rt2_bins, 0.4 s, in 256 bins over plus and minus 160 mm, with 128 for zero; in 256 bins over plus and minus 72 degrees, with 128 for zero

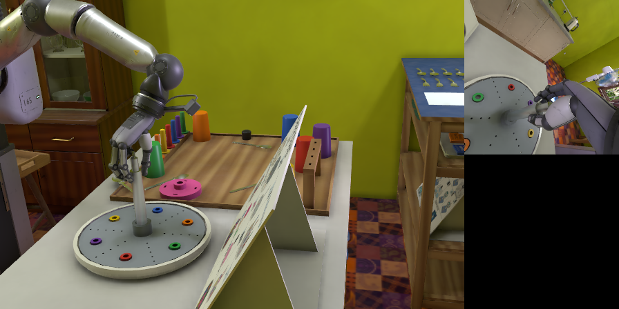R 539 -304 953, 0 0 -100, -57 -82 0, 23, tips 11 20 105, 20 55 105, 5 57 105, -8 36 46. Base. Camera 944 -1129 1336, -23 90 -37, 97 23 -4

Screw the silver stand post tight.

0 128 128 128 128 127 207 165 129 128 128 128 129 128 128 128 128 128 126 134 128 128 128
